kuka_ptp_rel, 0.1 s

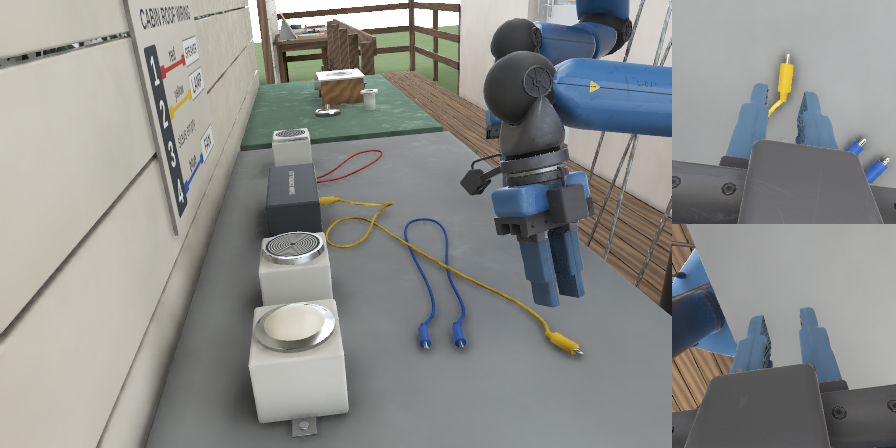R joints -37 -26 125 14 -85 -44, 247 -22 77, 5 34 -94, 99 -14 0, 26. L joints 1 -12 113 -20 -107 105, 331 291 66, -12 32 -94, 93 36 0, 27. Torso joints 803. Base. Camera 590 772 383, -4 -91 -40, -99 8 -8

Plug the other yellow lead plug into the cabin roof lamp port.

R: PTP_REL {A1 0.05, A2 0.00, A3 -0.01, A4 0.02, A5 -0.01, A6 -0.05}
L: PTP_REL {A1 0.29, A2 0.02, A3 -0.53, A4 0.11, A5 0.39, A6 0.46}
